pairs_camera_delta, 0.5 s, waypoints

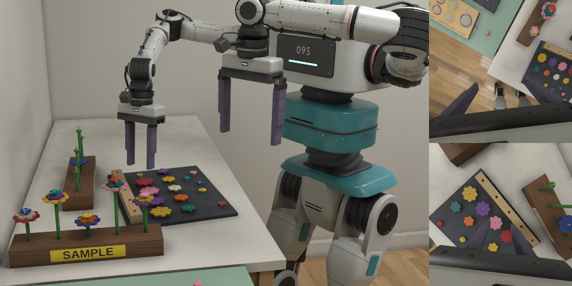R -206 55 1458, -4 97 23, -87 -15 47, 57. L 76 -23 1131, -1 95 30, -75 -21 63, 128. Camera 602, 1 -95 -30

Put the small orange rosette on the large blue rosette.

R: position x=+114 y=+44 z=-31 rotation rx=+3.7 ry=+11.5 rz=+1.3 grip=-3 | L: position x=+0 y=+0 z=+0
